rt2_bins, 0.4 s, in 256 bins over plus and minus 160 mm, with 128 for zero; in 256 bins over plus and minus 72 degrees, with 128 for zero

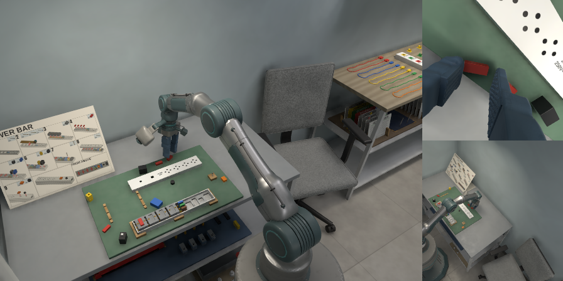R 722 26 853, -8 18 -98, -38 90 20, 34. Base. Camera -285 532 1862, 62 -46 -64, -59 -81 1

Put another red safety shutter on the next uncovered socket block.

0 128 128 123 128 128 128 158 128 128 128
